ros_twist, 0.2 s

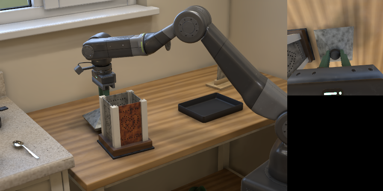R 703 214 911, 0 0 -100, 94 -34 0, 29. Base. Camera -495 1210 1533, 66 -66 -36, -72 -70 -4

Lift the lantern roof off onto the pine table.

twist: {linear: {x: -0.002, y: -0.003, z: -0.027}, angular: {x: 0.00, y: 0.00, z: 0.00}}
gripper: {position: 0.000}
cmd_vel: {linear: {x: 0.000, y: 0.000}, angular: {z: 0.00}}
